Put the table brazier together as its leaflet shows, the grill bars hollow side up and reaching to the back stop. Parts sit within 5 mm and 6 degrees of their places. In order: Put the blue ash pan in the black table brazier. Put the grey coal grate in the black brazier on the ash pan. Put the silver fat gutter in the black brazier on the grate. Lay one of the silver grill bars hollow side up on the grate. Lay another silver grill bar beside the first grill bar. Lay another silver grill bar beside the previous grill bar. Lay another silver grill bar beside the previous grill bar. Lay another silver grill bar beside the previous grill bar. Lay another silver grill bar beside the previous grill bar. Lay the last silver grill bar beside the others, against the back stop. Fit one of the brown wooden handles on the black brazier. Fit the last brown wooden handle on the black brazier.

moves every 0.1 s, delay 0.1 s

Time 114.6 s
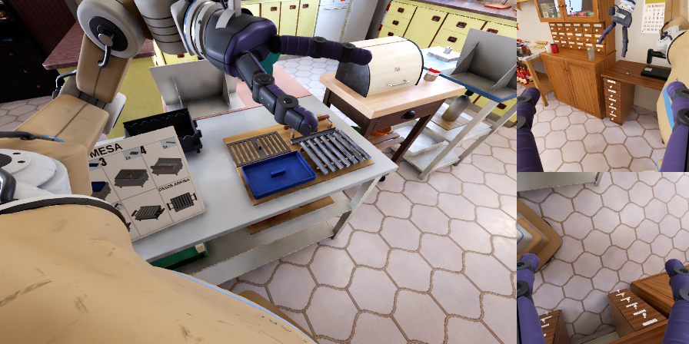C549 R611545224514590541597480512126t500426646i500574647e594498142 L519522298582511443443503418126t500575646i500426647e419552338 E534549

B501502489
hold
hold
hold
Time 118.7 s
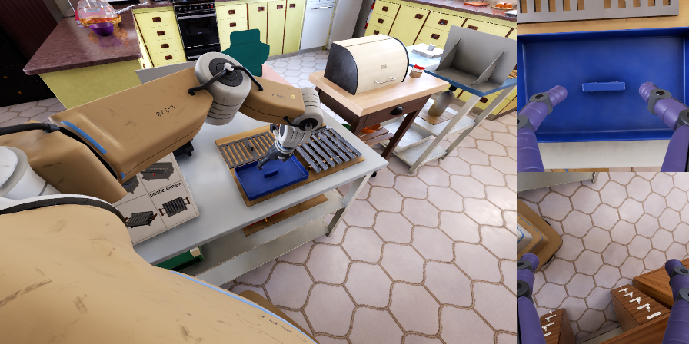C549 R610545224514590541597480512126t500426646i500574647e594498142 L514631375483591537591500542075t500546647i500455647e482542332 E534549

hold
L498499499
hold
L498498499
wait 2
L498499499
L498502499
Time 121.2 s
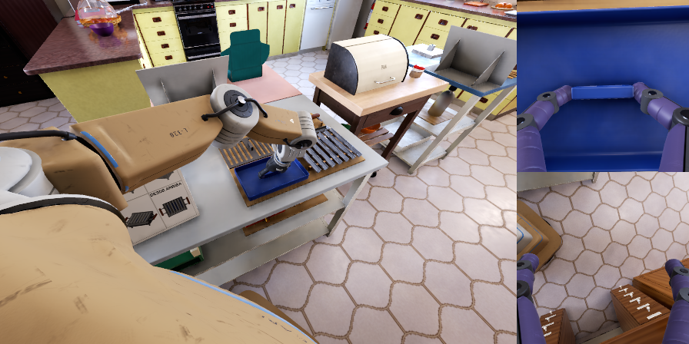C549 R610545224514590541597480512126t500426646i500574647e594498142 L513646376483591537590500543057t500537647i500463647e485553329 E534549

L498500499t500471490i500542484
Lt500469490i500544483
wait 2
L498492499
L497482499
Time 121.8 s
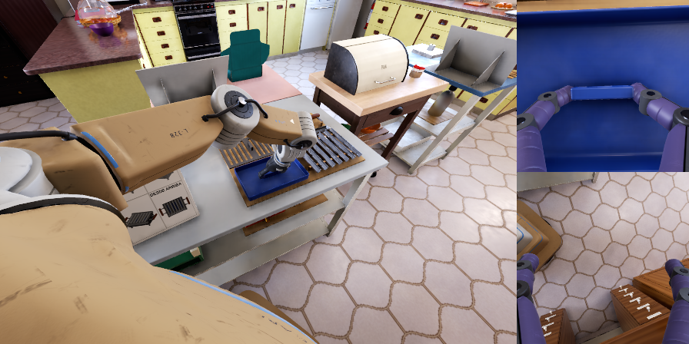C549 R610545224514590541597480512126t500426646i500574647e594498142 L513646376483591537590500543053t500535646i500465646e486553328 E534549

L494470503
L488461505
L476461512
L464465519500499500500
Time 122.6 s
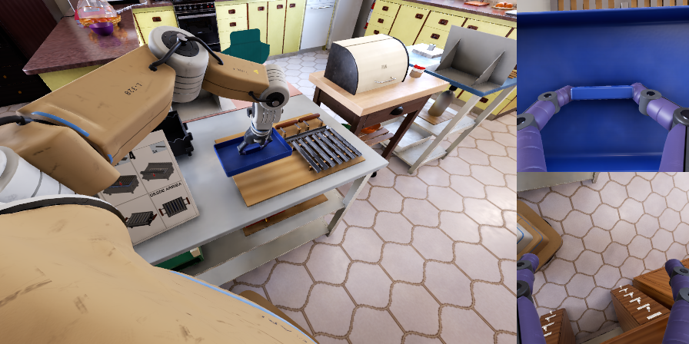C549 R610545224514590541597480512126t500426646i500574647e594498141 L493622386483591537590499543053t500535646i500465646e465535340 E534549

L453471521
L452473520
L450478520500499501500
L448483520
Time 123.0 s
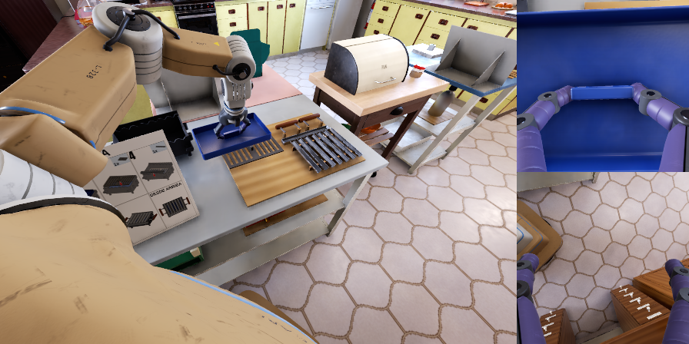C549 R611545224514590541597480512126t500426646i500574647e594498141 L474611395483591537590499544053t500535646i500465646e447528342 E534549

L448486518500499500500
L446487517
L446491515500499500500
L445497514
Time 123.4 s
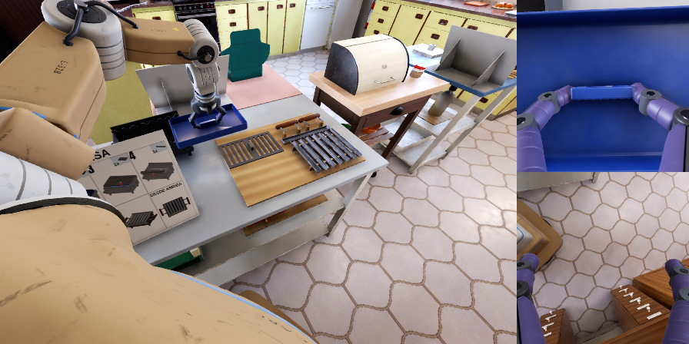C549 R611545224514590541597480512126t500426646i500574647e594498141 L449607404482592536589500545053t500535646i500465646e429526341 E534549

L444501512501499500500
L443502510501499500500
L442502507e472512492
L444502505501499501500e476515493
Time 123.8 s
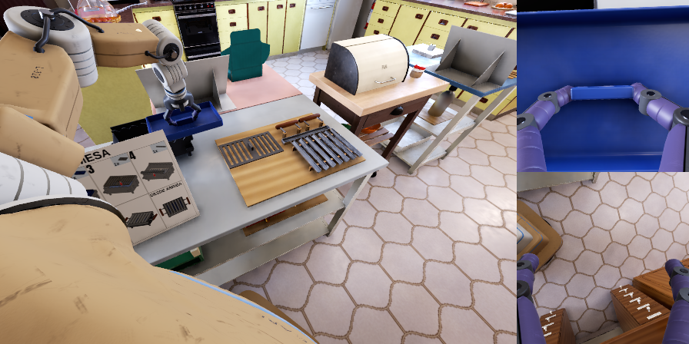C549 R611545224514590541597480512126t500426646i500574647e594498141 L429608409482592536589499546053t500535646i500465646e419528338 E534549

L442503501501498501500e476512491
L445502499
L448502496
L455502494500499500500
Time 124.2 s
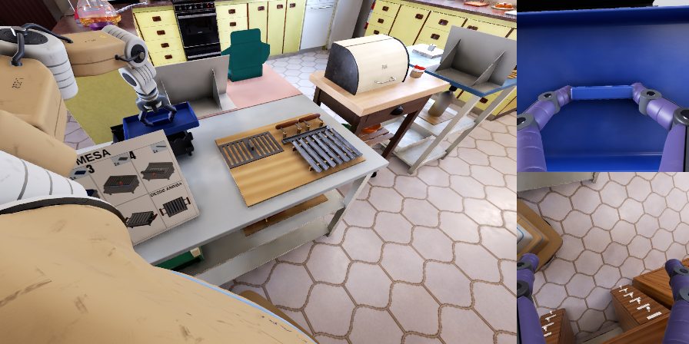C549 R611545224514590541597480512126t500426646i500574647e595498141 L403611410481591536588500547053t500535646i500465646e407533333 E534549

L466502493
L478501495
L489499496
hold
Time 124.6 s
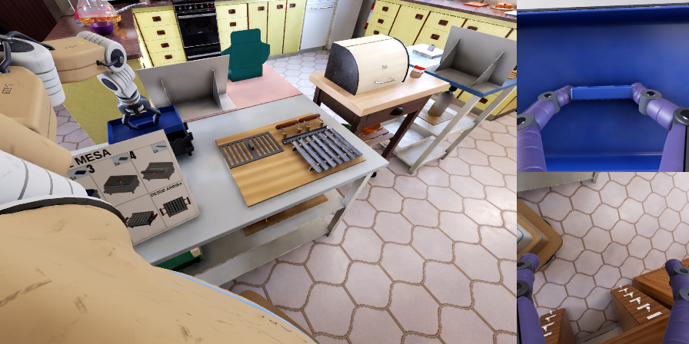C549 R611545224514590541597480512126t500426646i500574647e595498141 L393613408481592535588500548053t500535646i500465646e404534331 E534549

hold
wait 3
L502496498
L503496498
hold
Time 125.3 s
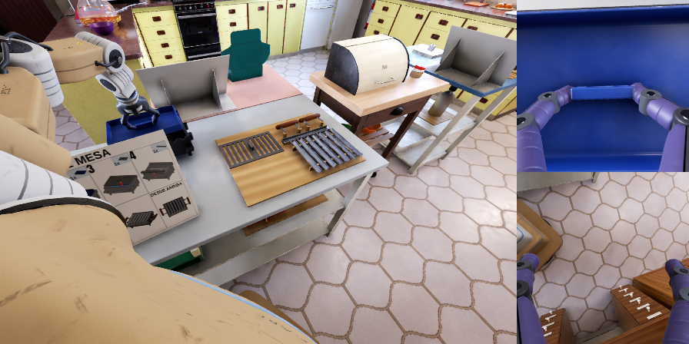C549 R611545224514590541597480512126t500426646i500574647e595498141 L392613408481592535588500548053t500535646i500465646e403534331 E534549

hold
hold
L501504499501500501500
L501512499502500502500
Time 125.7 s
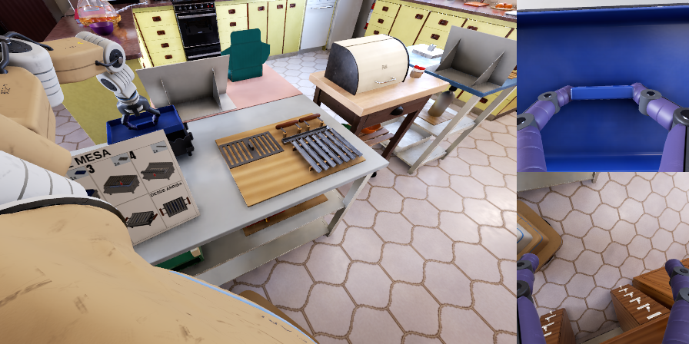C549 R611545224514590541597480512126t500426646i500574647e595498141 L393613408481591536588500548053t500535646i500465646e403534331 E534549

L500517498
L500519498
L501520498
L500521498
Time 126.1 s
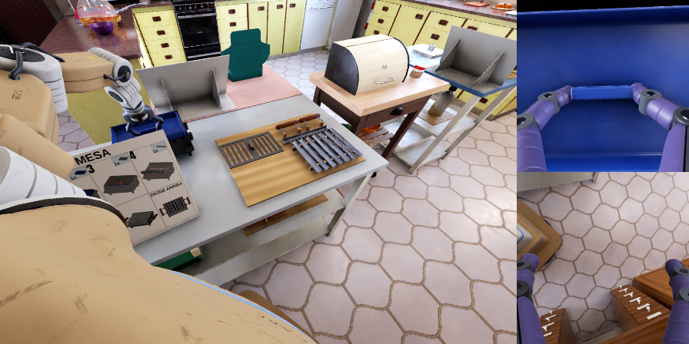C549 R611545224514590541597480512126t500426646i500574647e595498141 L393621408479591537588501548053t500535646i500465646e404537331 E534549

L500521498
L500520498
L501520499
L500518499
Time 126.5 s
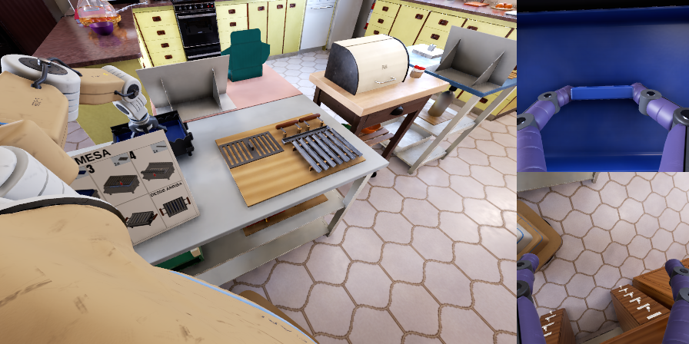C549 R611545224514590541597480512126t500426646i500574647e595498141 L393632408479591537588501548053t500535646i500465646e406542333 E534549

L500515498
L500512498
L500505498
hold
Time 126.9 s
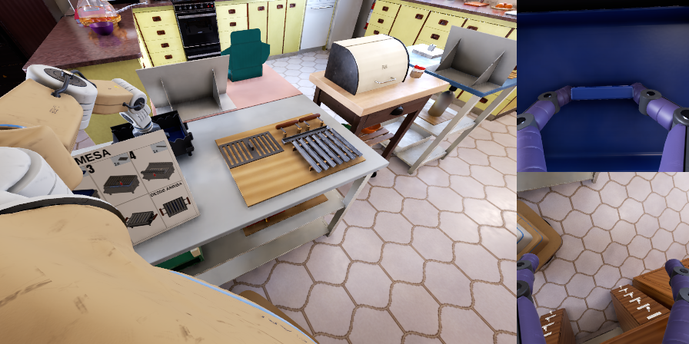C549 R611545224514590541597480512126t500426646i500574647e595498141 L393639408479591537588501548053t500535646i500465646e409547334 E534549

hold
hold
hold
L501498499t500484496i500524494
Lt500501500i500501500
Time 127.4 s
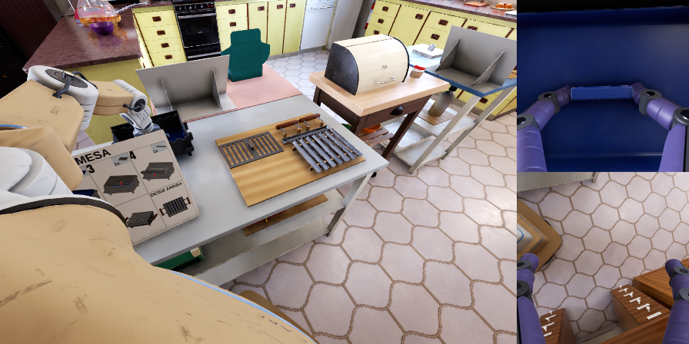C549 R611545224514590541597480512126t500426646i500574647e595498141 L393639408479591537588500548053t500535646i500465646e410547334 E534549

Lt500502500i500498500
Lt500504500i500497500
Lt500506500i500495500
L500498498i500495500
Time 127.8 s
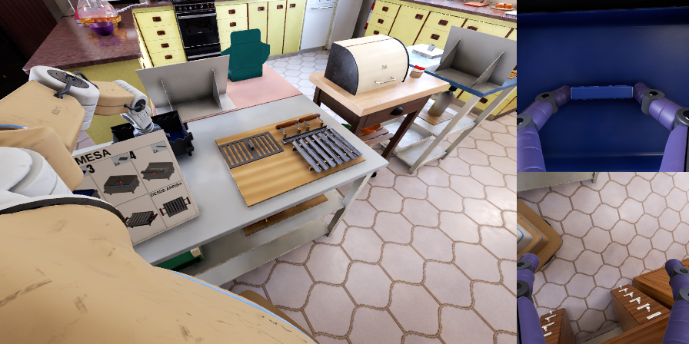C549 R611545224514590541597480512126t500426646i500574647e595498142 L393639409479591537588500548060t500538646i500462646e410547334 E534549

Li500497500
hold
L500494499
L500486499
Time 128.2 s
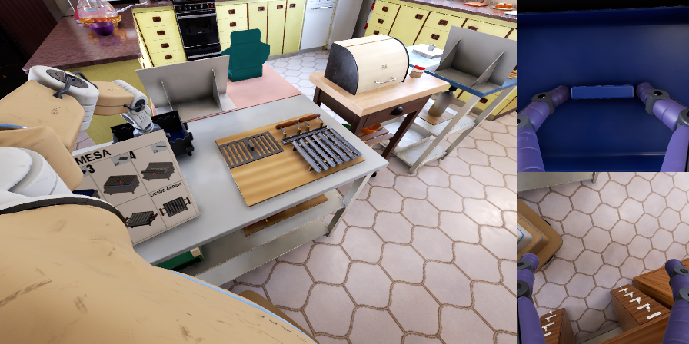C549 R611545224514590541597480512126t500426646i500574647e595498142 L393639408479591537588500548068t500543646i500458646e410547334 E534549

L500477499
L500470498
L500466498
L500463498
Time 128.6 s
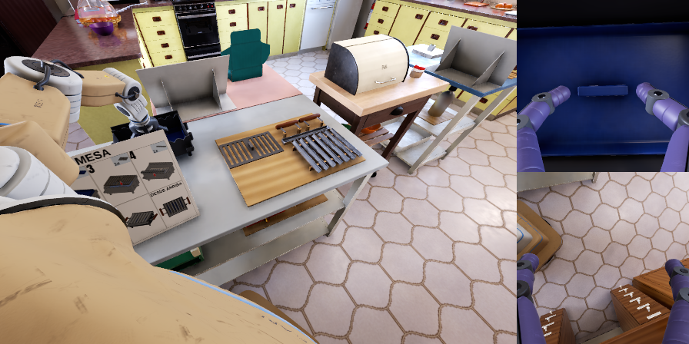C549 R611545224514590541597479512126t500426646i500574647e595498142 L392628408479591537588500548068t500543646i500458646e405541332 E534549

L501463499
L502464499500500500500
L510466498501501500500t500488500i500512500
L523471497501502500500
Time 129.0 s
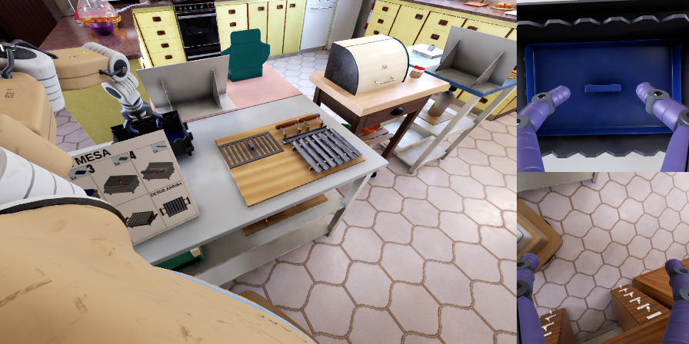C549 R611545224514590541597479512126t500426646i500574647e595498142 L393615408480590538588500548067t500542646i500458646e403537331 E534549

L538480496501504501500t500488500i500512500
L548492495502505501500t500489500i500512500
L554500495503505501500t500496499i500506499
L557503494503505501500t500487497i500519495
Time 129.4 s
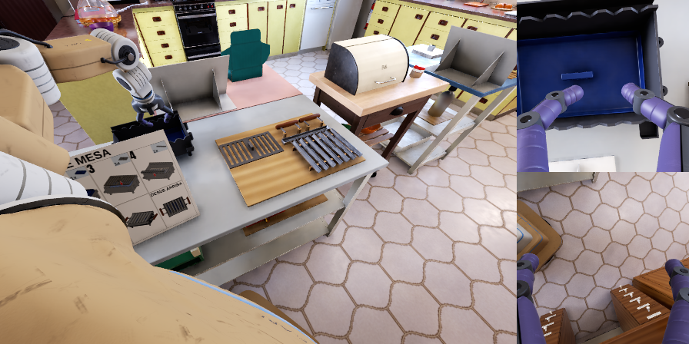C549 R611545224514590541597480512126t500426646i500574647e595498142 L409609407481589541590499543035t500526646i500474646e402534330 E534549

L558503494503505500500t500497499i500504499
L556503494503505500500t500488497i500516495
L555503495503506500500t500504502i500496503
L556503495502506501500t500504502i500494503
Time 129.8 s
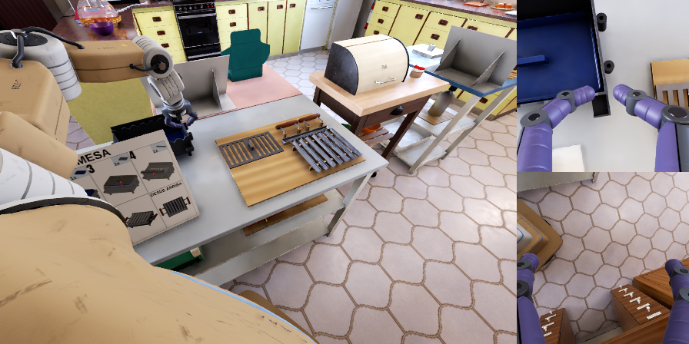C549 R611545224514590541597480512126t500426646i500574647e594498142 L433611406483587547593499536013t500516643i500487643e409533335 E534549

L556507495503506501500
L554514494503505501500
L550521494503505500500e538506511
L549526495503505500500e542510510
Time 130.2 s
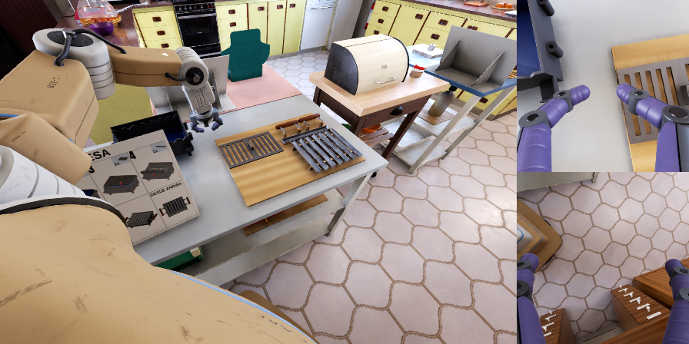C549 R611545224514590541597480512126t500426646i500574647e594498142 L455616404485585551596499529026t500522646i500479647e422534340 E534549

Re501499501 L548528496503504501500e544516507
L547528495502504501500
L545525495503504500500
L539525495503504501500
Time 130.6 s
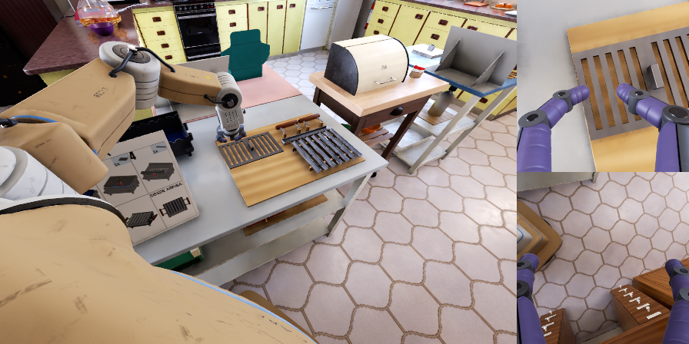C549 R611545224514590541597480512126t500426646i500574647e594498141 L476628403487583555597500523027t500522646i500479647e441541343 E534549

L532519497502504501500
L524514497
L513508498501502500500
L505502499
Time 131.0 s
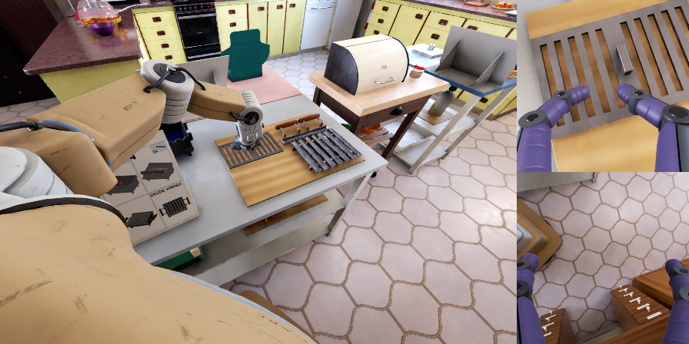C549 R611545224514590541597480512126t500426646i500574647e594498141 L488636402489581557598501519027t500522646i500479647e454548342 E534549

hold
hold
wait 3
L498499500
L497499500
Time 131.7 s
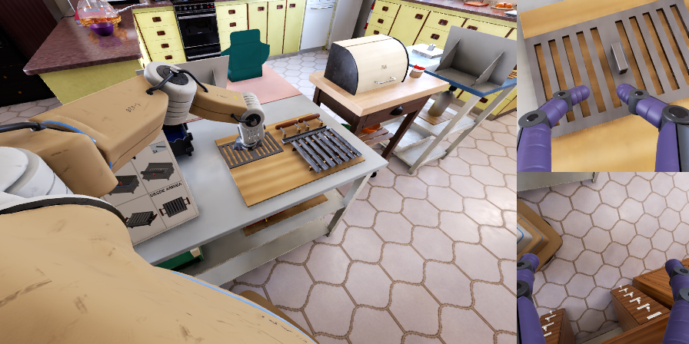C549 R611545224514590541597480512126t500426646i500574647e594498141 L489637402489581558598500518027t500522646i500479647e455548342 E534549

hold
hold
hold
B502498502
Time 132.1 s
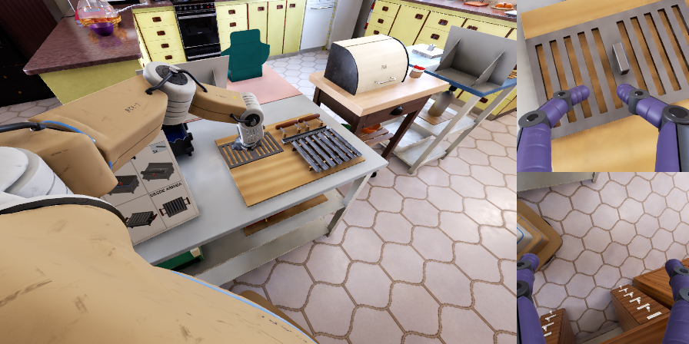C549 R611545224514590541597480512126t500426646i500574647e594498141 L488637402489581558598500518027t500522646i500479647e455548342 E534549

B509493507
B518486515
B527480523
B535474530
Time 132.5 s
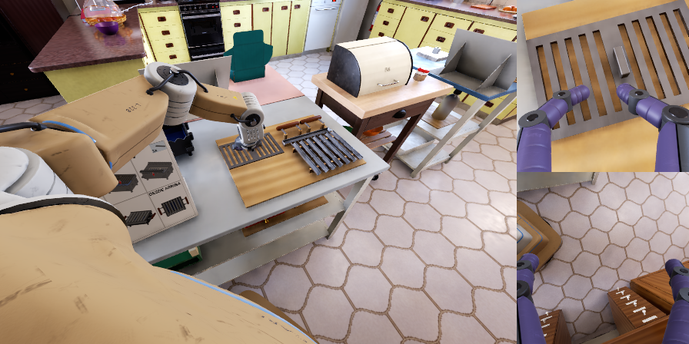C549 R611545224514590541597479511126t500426646i500574647e593498141 L489637402489581558598500518027t500522646i500479647e456549342 E534549

B541469536
B544467538
B546466539
B545466539
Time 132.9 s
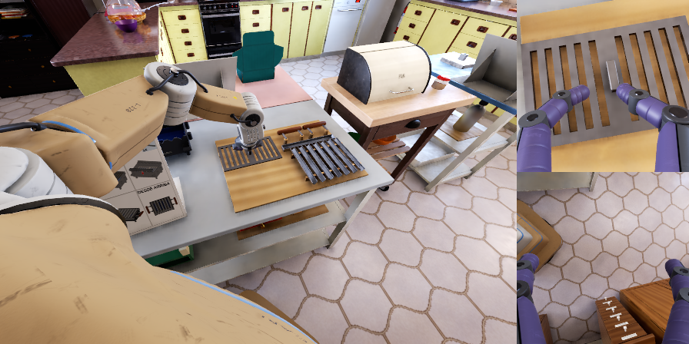C549 R611545224514590541597480512126t500426646i500574647e590498140 L488637402489581558598500518027t500522646i500479647e454549342 E534549

B541469536
B536474531
B529479525
B518486516
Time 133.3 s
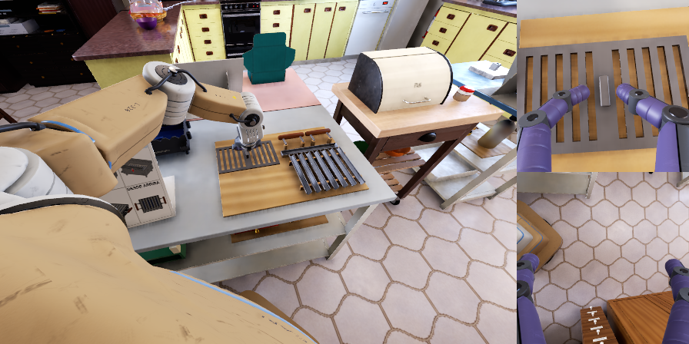C549 R610545224514590541597480512126t500426646i500574647e591498140 L488637402489581558598501518027t500522646i500479647e453548342 E534549

B509493508
hold
hold
hold
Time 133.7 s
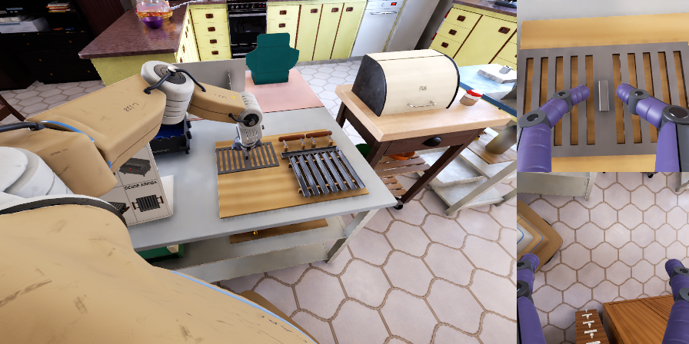C549 R610545224514590541597479512126t500426646i500574647e593498141 L488636402489581558598500518027t500522646i500479647e454548342 E534549

hold
hold
hold
hold
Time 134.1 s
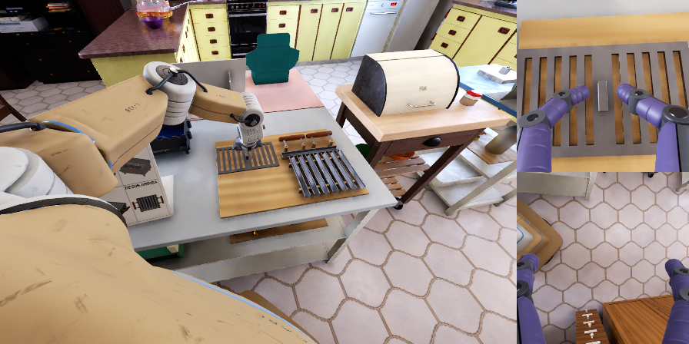C549 R611545224514590541597480512126t500426646i500574647e594498141 L488637402489581558598500518027t500522646i500479647e455548342 E534549

L499504499
L499510498
L499515498500499499500
L499515499
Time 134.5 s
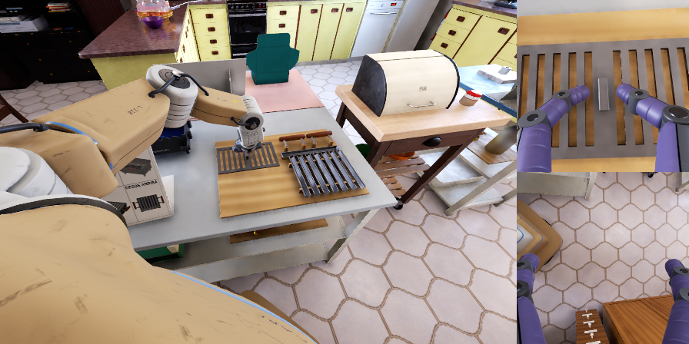C549 R611545224514590541597480512126t500426646i500574647e594498141 L488640402489581558598500519027t500522646i500479647e456551341 E534549

L499514499
L499510499
L499505499
hold
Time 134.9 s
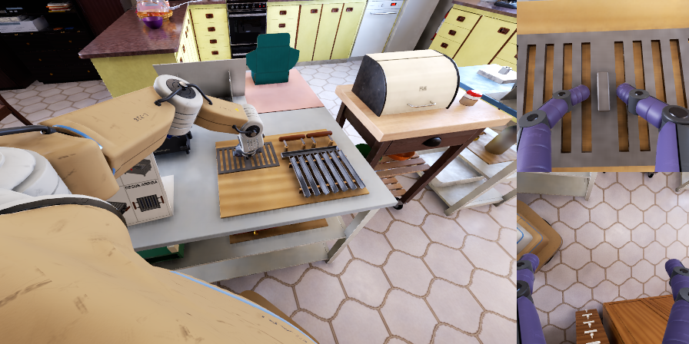C549 R611545224514590541597480512126t500426646i500574647e594498141 L488645402489581558598500519027t500522646i500479647e457554341 E534549

hold
Lt500496500i500505500
L499499499
Lt500496500i500505500
Lt500496500i500505500
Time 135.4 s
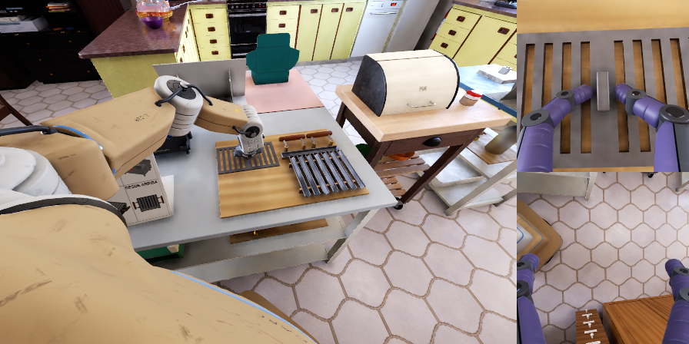C549 R611545224514590541597480512126t500426646i500574647e594498141 L488646401489581558598500519020t500519646i500482647e457554340 E534549

Lt500496500i500505500
Lt500496500i500505500
Lt500496500i500505500
Lt500496500i500505500
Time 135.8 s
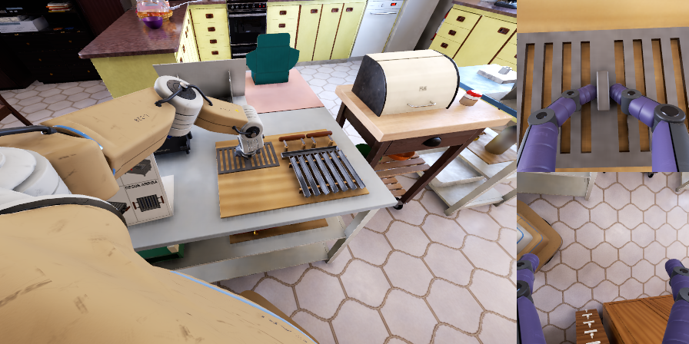C549 R611545224514590541597480512126t500426646i500574647e594498141 L488646401489581558598500519009t500514646i500488647e457554340 E534549

Lt500495498i500508496
Lt500485492i500524487
Lt500476486i500536476
Lt500474485i500538474
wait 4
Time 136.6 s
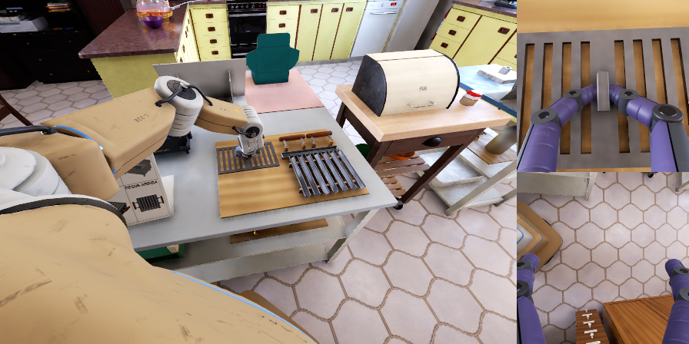C549 R611545224514590541597480512126t500426646i500574647e594498141 L488646401489581558598500519005t500512645i500490646e457554340 E534549

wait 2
L500490498
L499480498
L496467501
L491457501
L481453502
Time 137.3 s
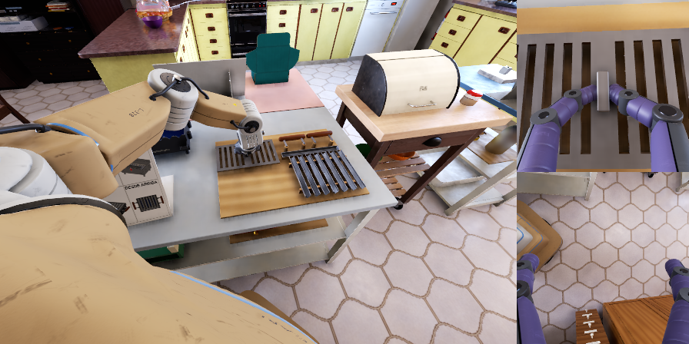C549 R610545224514590541597480512126t500426646i500574647e594498141 L487640401489581558598500519005t500512645i500490646e455550341 E534549

L471452504
L463454506500499501500
L460456507
L457461507500499500500
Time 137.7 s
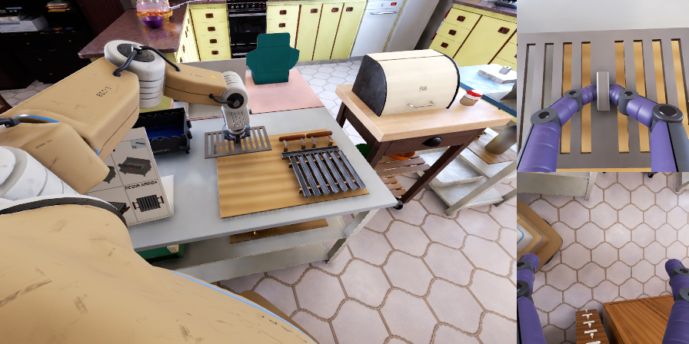C549 R610545224514590541597480512126t500426646i500574647e594498141 L477622403489581558598500519005t500512645i500490646e441539343 E534549

L452466508
L448479509500499500500
L445489509
L444496509500498500500
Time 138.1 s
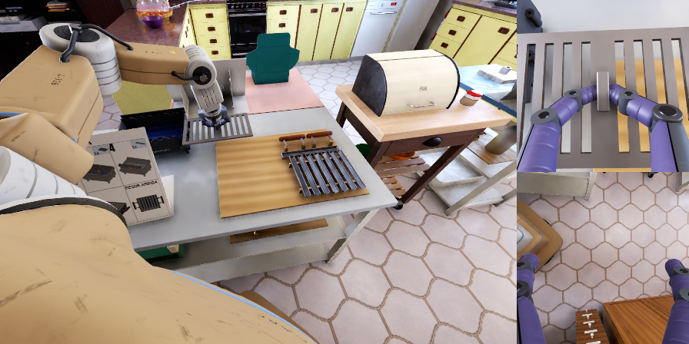C549 R611545224514590541597480512126t500426646i500574647e594498141 L458611407489581557598499520005t500512645i500490646e423533340 E534549

L443496509
L444496509501499500500
L443495509501499501500
L444495508
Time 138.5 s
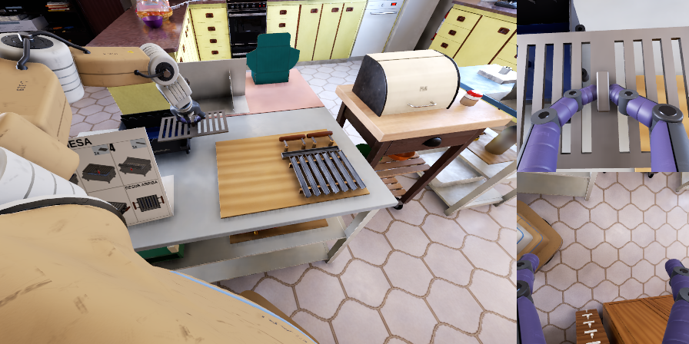C549 R611545224514590541597480512126t500426646i500574647e595498141 L435611411488581557598499522005t500512645i500490646e408535334 E534549

L445495508501499500500
L445495508
L446495508501499500500
L449496508
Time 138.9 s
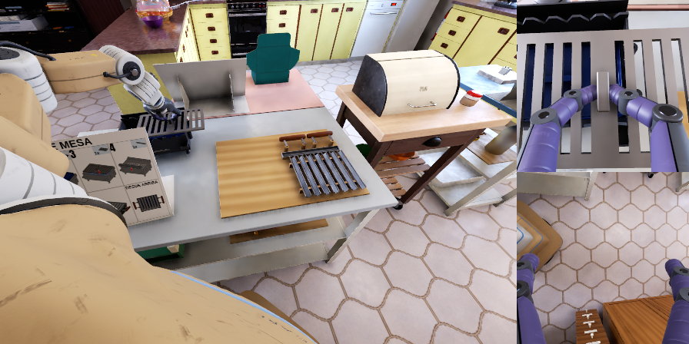C549 R611545224514590541597480512126t500426646i500574647e595498141 L412611416487581557597499523005t500512645i500490646e399537328 E534549

L456496506501499500500
L467497504
L478498502500499501500
L490498500
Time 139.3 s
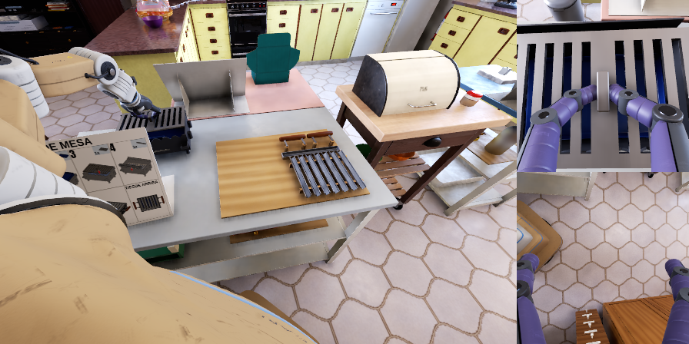C549 R611545224514590541597480512126t500426646i500574647e595498141 L393611419487581557597499524005t500512645i500490646e397538326 E534549

hold
L501495498501500500500
hold
hold
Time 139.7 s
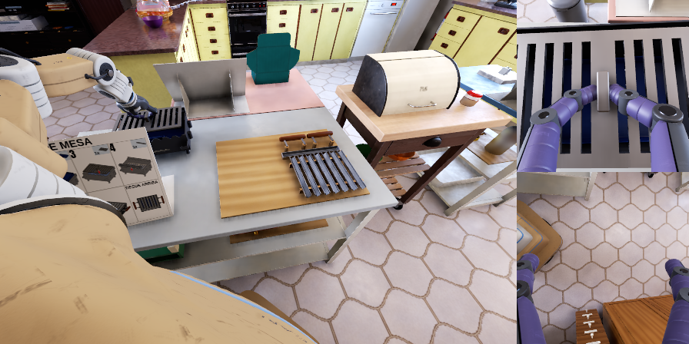C549 R611545224514590541597480512126t500426646i500574647e595498141 L390612420486581557597500524005t500512645i500490646e398538326 E534549

hold
hold
L502496498
hold
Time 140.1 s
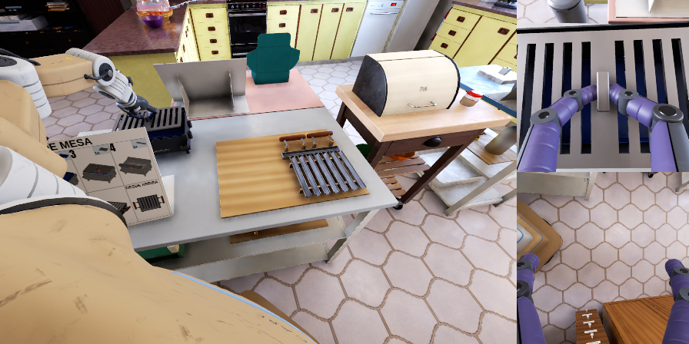C549 R611545224514590541597479512126t500426646i500574647e595498141 L390612420486581557597500524005t500512645i500490646e398538326 E534549

hold
hold
L501502497
L500510497500499501500
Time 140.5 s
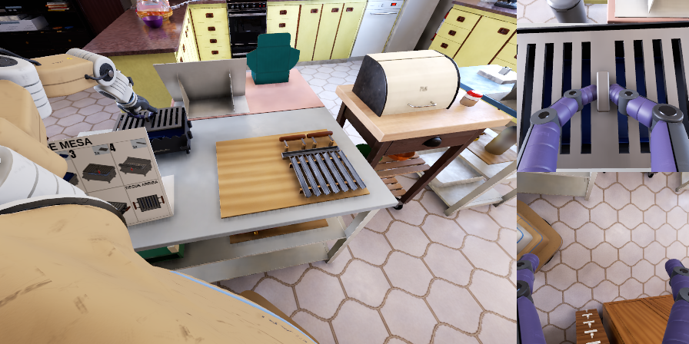C549 R611545224514590541597480512126t500426646i500574647e595498141 L391612420486581557597500524005t500512645i500490646e398538326 E534549

Re499498501 L500516497e508503507
L500518498
L501518498501500500500
L500519497
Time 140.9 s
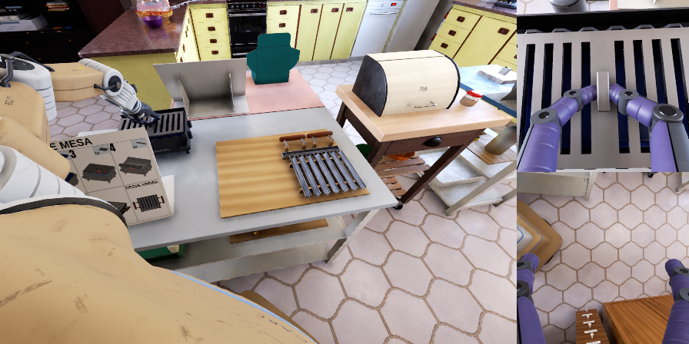C549 R611545224514590541597480512126t500426646i500574647e595498141 L391619420485581557597501525005t500512645i500490646e400540328 E534549

L500518497
L500516498
L500513498
L501510498
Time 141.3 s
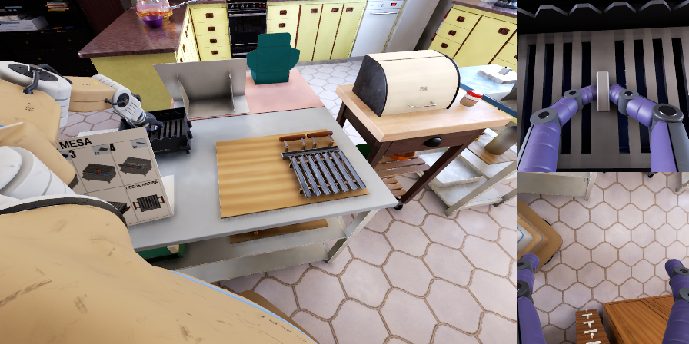C549 R611545224514590541597480512126t500426646i500574647e595498141 L390628420485581557597501525005t500512645i500490646e403544330 E534549

L501504497
hold
hold
hold
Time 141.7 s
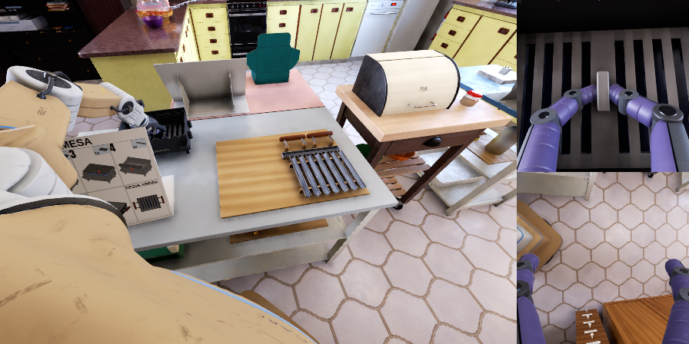C549 R611545224514590541597480512126t500426646i500574647e595498141 L391632420485581557597501525005t500512645i500490646e404546331 E534549

hold
hold
L499495498
hold
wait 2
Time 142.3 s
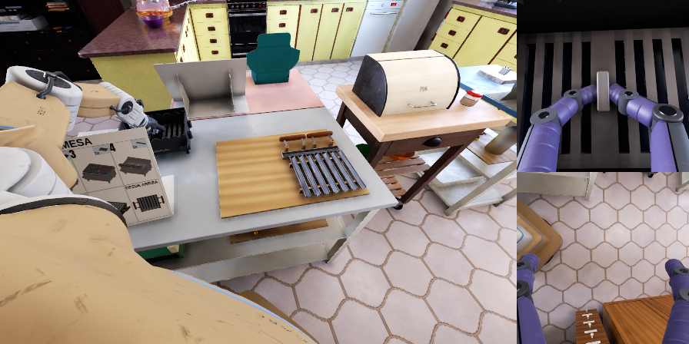C549 R611545224514590541597480512126t500426646i500574647e595498141 L390632420485581557597501525005t500512645i500490646e404546331 E534549

L500497499t500480490i500529483
Lt500493497i500511495
Lt500501500i500499500
Lt500503500i500497500
Lt500505500i500496500
